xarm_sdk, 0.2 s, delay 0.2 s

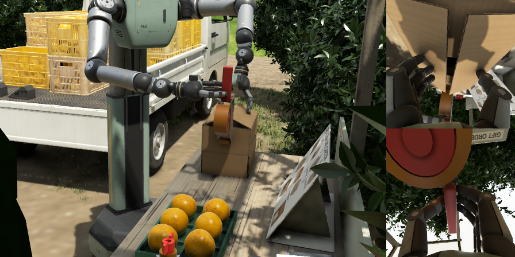R 800 -130 351, 78 63 0, -63 78 2, 16, tips 0 -17 144, 23 17 146, 0 16 146, -23 16 147. L 661 56 240, 20 -39 -90, 78 62 -10, 87, tips 0 62 144, 23 -58 146, 0 -42 147, -23 -40 147. Base. Camera 1995 -1220 683, -75 60 -28, 62 79 3
right.set_servo_cartesian([800.2, -129.9, 350.7, 101.5, 88.8, 140.4])
right.set_gripper_position(108)
right.move_thumb(0.0, -17.4, 144.1)
right.move_index(23.0, 16.7, 145.9)
right.move_middle(0.0, 16.4, 146.4)
right.move_ring(-23.0, 16.1, 147.1)
left.set_servo_cartesian([660.7, 56.3, 239.5, -173.9, 25.2, 131.3])
left.set_gripper_position(584)
left.move_thumb(0.0, 62.3, 144.3)
left.move_index(23.0, -57.7, 146.5)
left.move_middle(0.0, -42.0, 146.7)
left.move_ring(-23.0, -40.3, 146.7)
base.move(0.0, 0.0, 0.0)

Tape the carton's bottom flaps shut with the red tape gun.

right.set_servo_cartesian([798.8, -124.8, 349.7, 72.7, 88.0, 111.6])
right.set_gripper_position(9)
right.move_thumb(0.0, 4.6, 133.3)
right.move_index(23.0, 0.7, 139.8)
right.move_middle(0.0, 1.4, 140.4)
right.move_ring(-23.0, 4.3, 142.2)
left.set_servo_cartesian([659.1, 57.3, 219.6, -172.4, 24.5, 132.0])
left.set_gripper_position(460)
left.move_thumb(0.0, 45.5, 145.2)
left.move_index(23.0, -43.8, 147.0)
left.move_middle(0.0, -39.1, 146.8)
left.move_ring(-23.0, -38.6, 146.5)
